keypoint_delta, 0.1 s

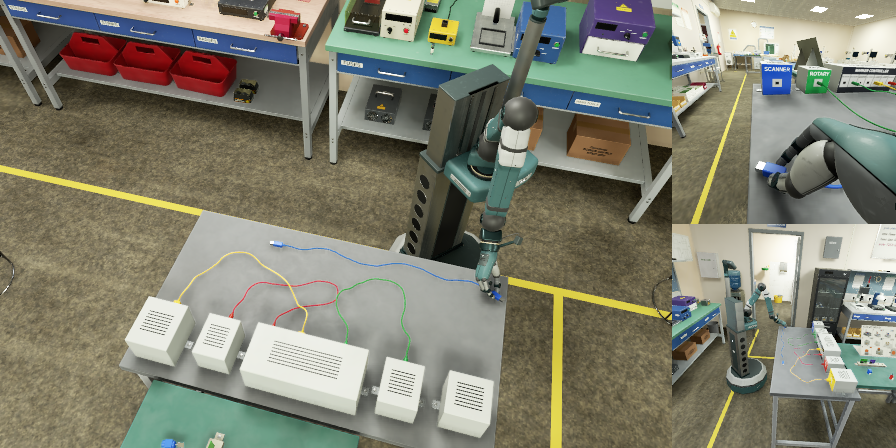R 518 1504 885, 41 79 -45, -73 -1 -68, 4, tips 15 33 125, 16 59 126, 7 44 65. Base. Camera 2369, 0 79 61, 100 0 0

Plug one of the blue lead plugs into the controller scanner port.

R498512504505479471510479479t500509497i501491497m500500500 B500500500
